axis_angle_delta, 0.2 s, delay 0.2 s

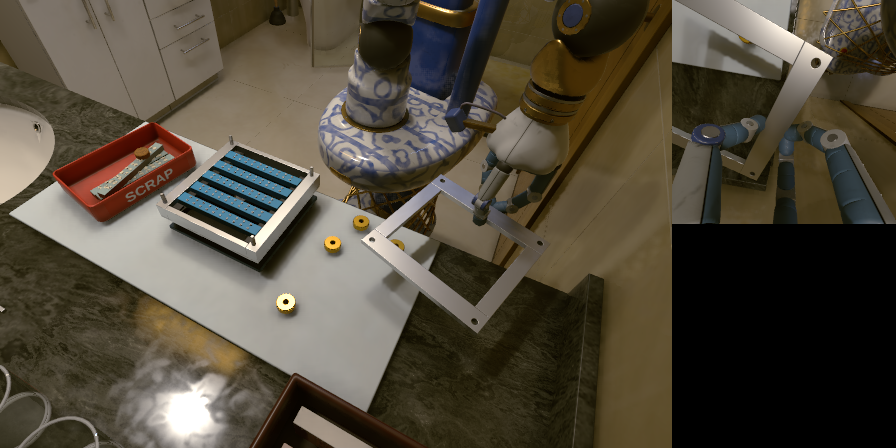R 295 364 97, 8 1 -100, -99 15 -8, 13, tips 0 -31 146, 7 4 142, -2 4 144. Camera 722 414 481, -51 -39 -77, -65 76 4

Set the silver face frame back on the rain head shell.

position: 3.1 -4.3 2.4; rotation: 0.03 -0.05 -1.00 16.8; gripper: 3.6; thumb: 0.0 3.9 -2.3; index: -3.5 -2.0 -3.7; middle: 3.5 -2.4 -4.4
